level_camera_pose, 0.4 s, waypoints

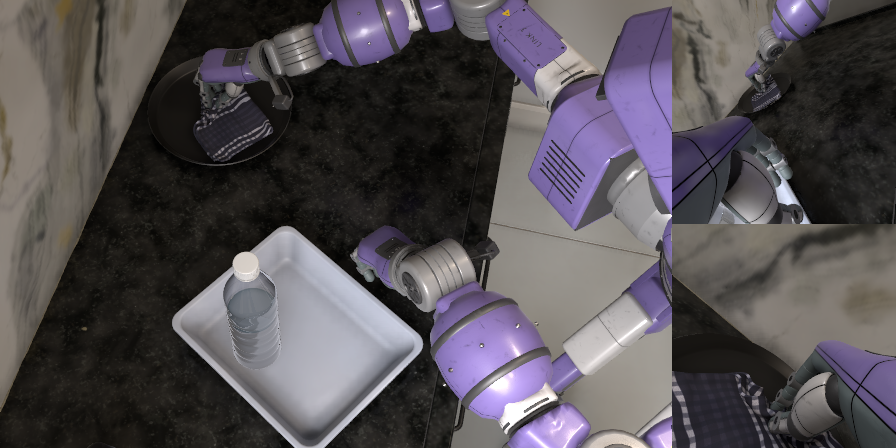R -192 1232 1028, -26 96 13, -95 -28 16, 1, tips 16 38 126, 21 54 127, 3 52 126, -13 47 121. L 100 1125 623, 8 100 6, 58 0 -81, 28, tips 15 -25 124, 21 -68 126, 4 -68 126, -13 -69 121. Camera 1259, 1 85 53, 100 -2 0
R452808507474596513405472516001t500500500i500500500m500500500r500500500 L525781406508600506558500419028t500500500i500500500m500500500r500500500

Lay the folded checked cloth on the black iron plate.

R446809509477597511405476518000t501518494i499488496m501494497
